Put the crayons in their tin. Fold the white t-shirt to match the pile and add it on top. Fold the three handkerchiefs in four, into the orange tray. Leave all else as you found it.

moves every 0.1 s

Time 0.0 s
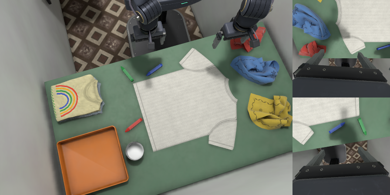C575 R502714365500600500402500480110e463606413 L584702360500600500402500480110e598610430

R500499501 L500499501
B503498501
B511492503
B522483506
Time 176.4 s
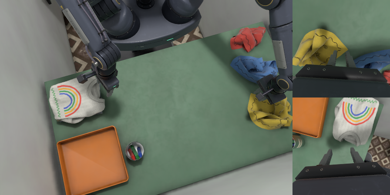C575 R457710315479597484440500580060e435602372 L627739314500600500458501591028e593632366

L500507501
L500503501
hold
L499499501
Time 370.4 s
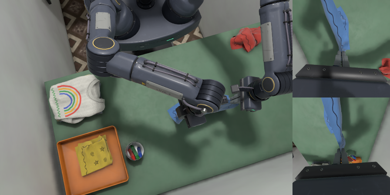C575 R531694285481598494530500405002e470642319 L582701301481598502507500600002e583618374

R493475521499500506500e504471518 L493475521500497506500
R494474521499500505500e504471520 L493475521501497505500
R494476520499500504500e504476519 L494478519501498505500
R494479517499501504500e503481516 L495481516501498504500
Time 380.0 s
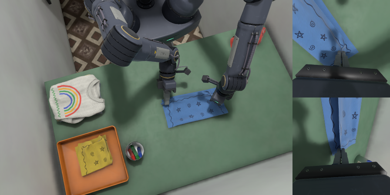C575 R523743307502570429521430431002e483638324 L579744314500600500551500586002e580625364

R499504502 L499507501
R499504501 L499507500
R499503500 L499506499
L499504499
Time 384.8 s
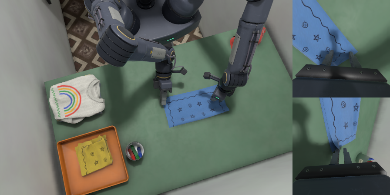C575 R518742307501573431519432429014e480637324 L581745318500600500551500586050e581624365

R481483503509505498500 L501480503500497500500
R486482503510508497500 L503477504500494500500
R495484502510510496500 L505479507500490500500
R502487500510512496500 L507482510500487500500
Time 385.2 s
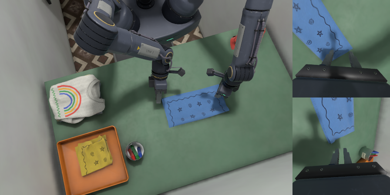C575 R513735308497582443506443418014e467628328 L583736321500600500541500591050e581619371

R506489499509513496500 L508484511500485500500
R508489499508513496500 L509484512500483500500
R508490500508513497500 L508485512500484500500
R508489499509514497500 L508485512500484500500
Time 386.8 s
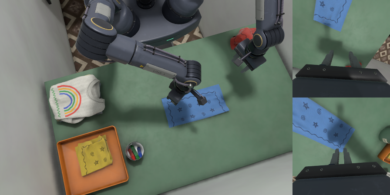C575 R531723306490599487436484425014e467631326 L598716342500600500446500584050e579604397

R512498500503511496500 L508492514501484500500
R512499500503510496500 L507492514500484500500
R512499500503510497500 L507491515500483500500
R512499500503510497500 L508492515500483500500
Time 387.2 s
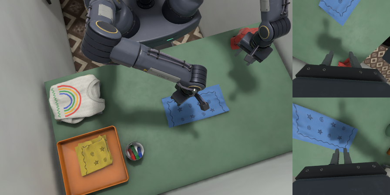C575 R537723305494600494422491438014e470633324 L602712348500600500424499566050e579603403

R512499500503510496500 L508492514500484500500
R512498500503510496500 L508492513500484500500
R511499500502510497500 L507492513500485500500
R510499500502509497500 L506493512500487500500
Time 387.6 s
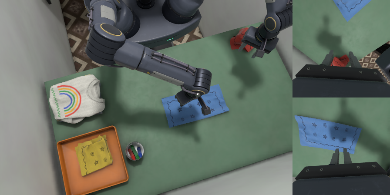C575 R542723305498600498414497449014e472635324 L606709353499600500413499548050e579602409

R507499500502506498500 L504495509500490499500
R504499500501503498500 L502497506501494499500
R501499500500502499500 L501498503501497500500
hold
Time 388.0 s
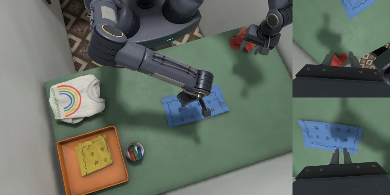C575 R544723305500600500411500455014e473635323 L607708356500600501408499538050e579601411

hold
hold
R503501502500500500540
R509502503500501500540
R517505504500503500540e515510498
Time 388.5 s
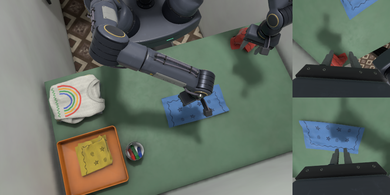C575 R546723305500600500411500455022e475636323 L607708356500600501408499539050e579601411

R525507505500505500540e522514498
R531509506500505500528
R535510507500506500500
R537511508500506499500
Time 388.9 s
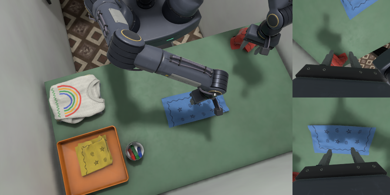C575 R560727308500600501407500463064e488643324 L607708356500600501408499539050e579601411

R536512508499506499500
R533516507499506500500
R530519506500505500500
R525520505500504500500
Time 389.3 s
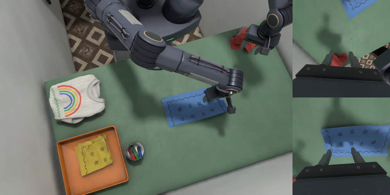C575 R575735311499600501404500471064e502651328 L607708356500600501408499539050e579601411

R519520504
R513515503499501500500
R507510502
R503504502499501499500
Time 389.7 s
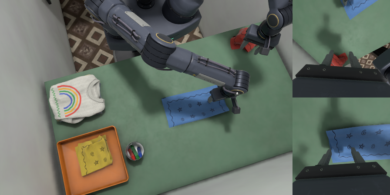C575 R581742312499600500404499473064e510658331 L607708356500600501408499539050e579601411

hold
hold
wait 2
R499500500
R499501500
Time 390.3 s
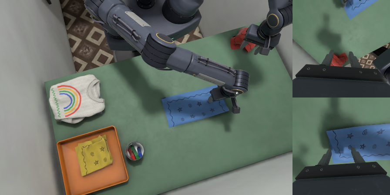C575 R582742312499600499403499474064e510658331 L607708356500600501408499539050e579601411

R499503501
R498505501
R498507501
R499508501e500509497
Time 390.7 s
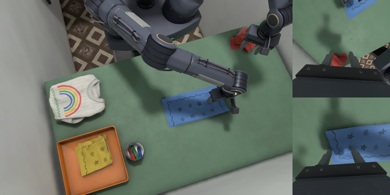C575 R581745312499600500403499474064e510659330 L607708356500600501408499539050e579601411

R499508502
R499506501
R499503501500500500500
R499502501
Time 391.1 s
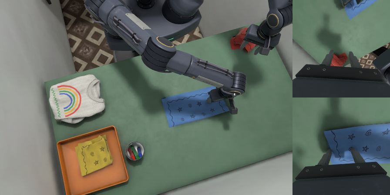C575 R582747312499600500403499474064e510662330 L607708356500600501408499539050e579601411

hold
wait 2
R498501501500500500497
hold
hold
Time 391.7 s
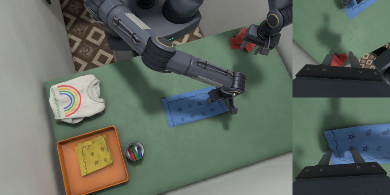C575 R582747313500600500403500474064e510662330 L607708356500600501408499539050e579601411

hold
R499501501500500500497
R499501501500500500497
R498501501500500500497
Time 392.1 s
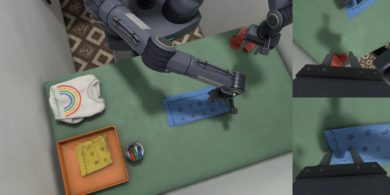C575 R582747313500600500403500474057e510662330 L607708356500600501408499539050e579601411

R498501501500500500497
R498501501500500500497
R499501501500500500497
R499501500500500500497
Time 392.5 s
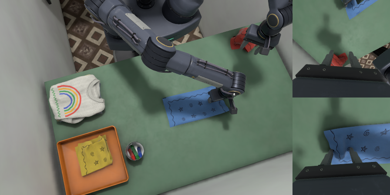C575 R582747313500600500403500474051e510662330 L607708356500600501408499539050e579601411

hold
R498501501500500500497
hold
R499501501500500500497
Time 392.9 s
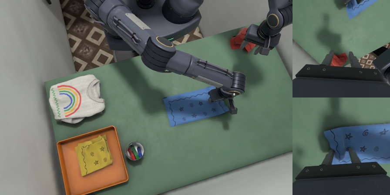C575 R581747313500600500403500474046e510661329 L607708356500600501408499539050e579601411

hold
R499501501500500500497
hold
R499501501500500500497
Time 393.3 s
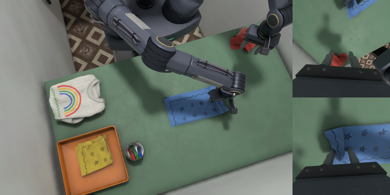C575 R582747313500600500403500474040e510662330 L607708356500600501408499539050e579601411

hold
R498501501500500500497
hold
R499501501500500500497
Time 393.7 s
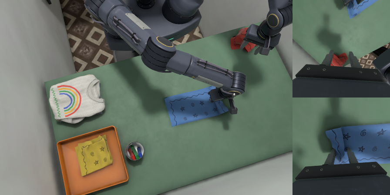C575 R581747313500600499403499474035e510661330 L607708356500600501408499539050e579601411

hold
R499501501500500500497
hold
R498501501500500500497
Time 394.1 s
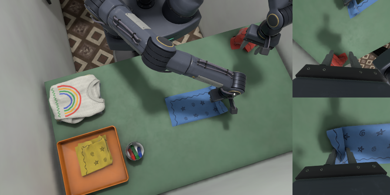C575 R582747313500600499403499474030e510662330 L607708356500600501408499539050e579601411

hold
R499501500501500500497
hold
R499501501500500500497
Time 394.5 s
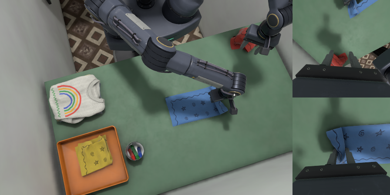C575 R582747312499600500403500474027e510662330 L607708356500600501408499539050e579601411

hold
R498501501500500500497
hold
R499501501500500500497
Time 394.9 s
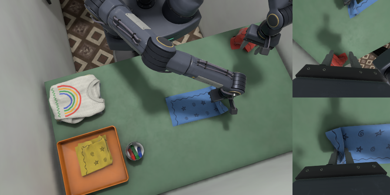C575 R581747312499600500403499474020e510662330 L607708356500600501408499539050e579601411

hold
R499501501500500500497
hold
R499501501500500500497
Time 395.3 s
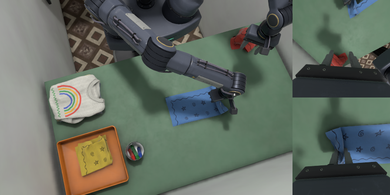C575 R582747312499600500403499474015e510662330 L607708356500600501408499539050e579601411

hold
R498501501500500500497
hold
R499501501500500500497
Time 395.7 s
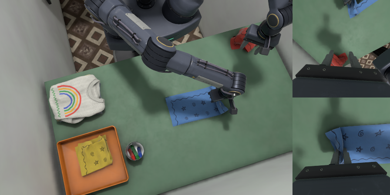C575 R581747312499600500403499474010e510662330 L607708356500600501408499539050e579601411

hold
R499501502500499500497
hold
R499501501500500500497
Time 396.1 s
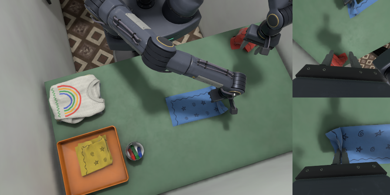C575 R581747312499600500404499474003e510662330 L607708356500600501408499539050e579601411

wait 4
R499501501500500500507
R498501501
hold
R497501501
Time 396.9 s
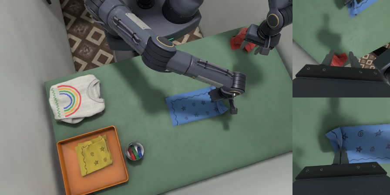C575 R581747312499600500403499474003e510662330 L607708356500600501408499539050e579601411

hold
R497501500
R497501500
hold
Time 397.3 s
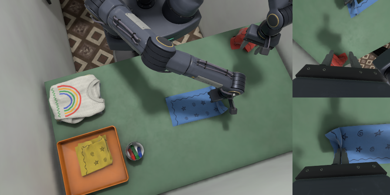C575 R581747312499600500403499474003e510661329 L607708356500600501408499539050e579601411

R497501500
R496501500
hold
hold
R497501500
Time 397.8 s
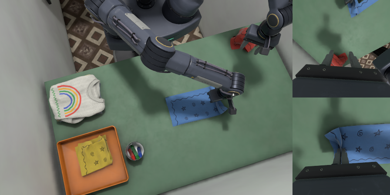C575 R580747312499600500403499474003e509661329 L607708356500600501408499539050e579601411

R496501500
hold
hold
R497501501
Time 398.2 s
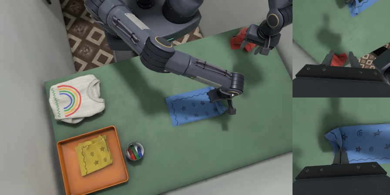C575 R580747312499600500403499474003e509661329 L607708356500600501408499539050e579601411

hold
R497501500
R497501500
R496501500
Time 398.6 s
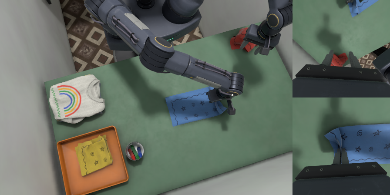C575 R579747312499600500403499474003e508660329 L607708356500600501408499539050e579601411

hold
hold
R497501501
hold
R497501500
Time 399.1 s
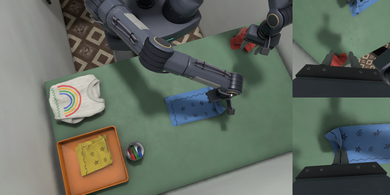C575 R579747312499600500403499474003e508660328 L607708356500600501408499539050e579601411

R497501500
hold
R497501501
R497501501
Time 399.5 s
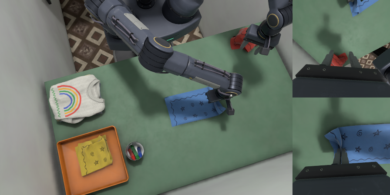C575 R578747312499600500403499474003e507660328 L607708356500600501408499539050e579601411

R497501500
R497501500
R497501500
R497501500
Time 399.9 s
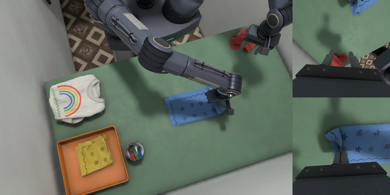C575 R578747312499600500403499474003e507660328 L607708356500600501408499539050e579601411

R497501500
R497501500
R497501500
R496501500
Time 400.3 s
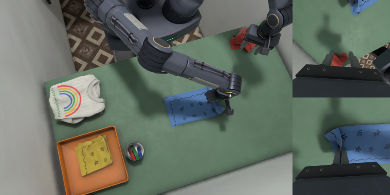C575 R577747311499600500403499474003e507659328 L607708356500600501408499539050e579601411

hold
R497501500
R497501500
R496501500
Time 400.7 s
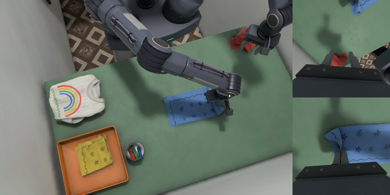C575 R577747311499600500403499474003e506659327 L607708356500600501408499539050e579601411

hold
R497501500
R497501500
R496501500
R496501500500500500500
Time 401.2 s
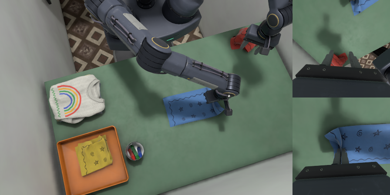C575 R576747311499600500403499474003e506659327 L607708356500600501408499539050e579601411

hold
R497501500
hold
R497501500
hold
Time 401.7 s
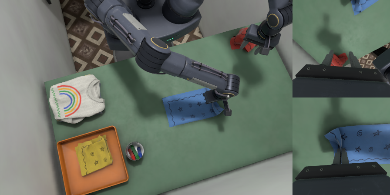C575 R576747311499600500403499474003e505658327 L607708356500600501408499539050e579601411

R497501500
R496501501
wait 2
R498501500
hold
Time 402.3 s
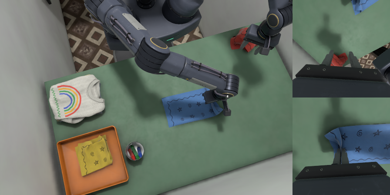C575 R575747311499600500403499474003e505658327 L607708356500600501408499539050e579601411

hold
R498499501500500500504
R498495501
R498489500
R498484500
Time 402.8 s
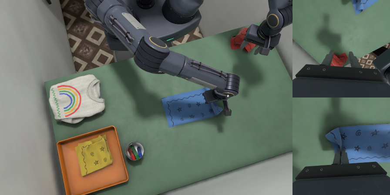C575 R575744311499600500403499474003e504657327 L607708356500600501408499539050e579601411

R498482501
R499480501
R499481500500500499500
R498484500
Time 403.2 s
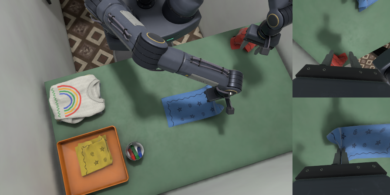C575 R574737310500600500403500474003e502652327 L607708356500600501408499539050e579601411

R498488501
R499492501
hold
hold
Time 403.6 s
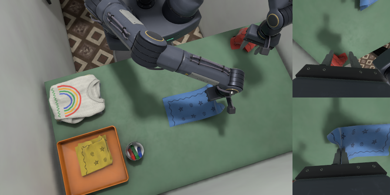C575 R574734311500600500403500474003e502650328 L607708356500600501408499539050e579601411

R499499501
hold
hold
R498496500
R497491500
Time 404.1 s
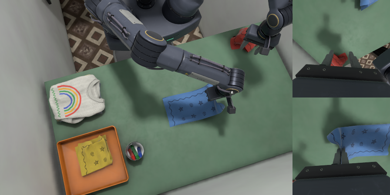C575 R574733310500600500403500474003e502650328 L607708356500600501408499539050e579601411

R495485500
R493480499e492493498
R492473498
R490468498
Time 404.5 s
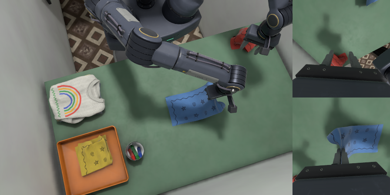C575 R571723310500600500403500474003e498646328 L607708356500600501408499539050e579601411

R488465498500499500500
R486465497
R484467497500498501500
R482467497500497502500
